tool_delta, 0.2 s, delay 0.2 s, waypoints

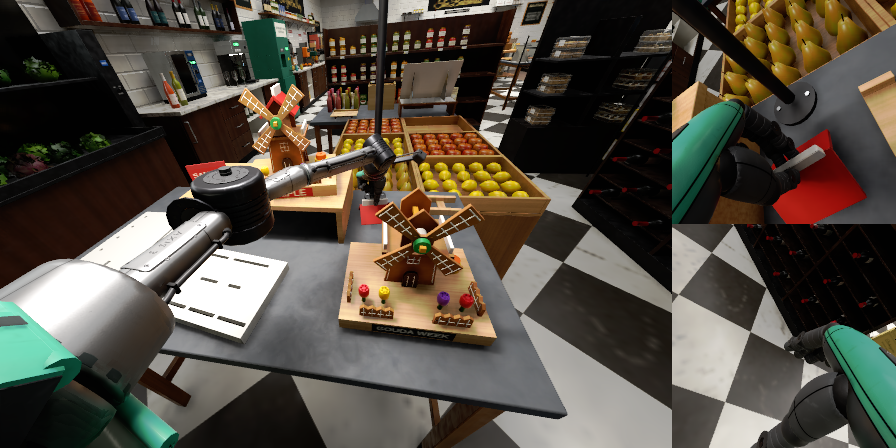R 529 158 -107, 0 100 0, 89 -1 45, 96, tips 15 -12 123, 21 106 124, 4 106 125, -13 107 122, -28 104 102. L 98 386 604, 1 100 1, 2 1 -100, 4, tips 15 -36 125, 24 -55 126, 7 -55 125, -10 -40 65, -21 -39 59. Base. Head 25 30. Camera 451, -4 62 79, 100 7 0

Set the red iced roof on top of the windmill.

R499500501500500500500 L500520450500500519496t502481493i498507497m499508496r500500493l501500494 B500500500
